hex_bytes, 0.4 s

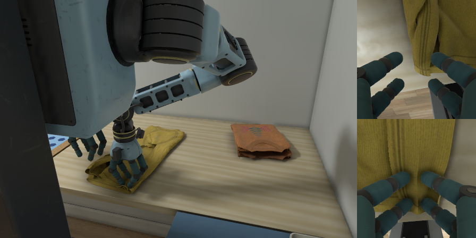R -152 447 635, 0 100 0, 92 0 -38, 12, tips 19 -15 130, 19 13 130, -19 13 130, -19 -13 130. L -281 389 699, 0 100 0, 87 0 -50, 31, tips 19 24 131, 19 -23 131, -19 -23 131, -19 23 131. Base. Camera 465, -1 38 93, 100 2 0

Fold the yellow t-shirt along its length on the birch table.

800800800800800800E3F8008008008008008008008008008008008007EB8648C28027F678FB61800800800800800800800800800800800800800800800
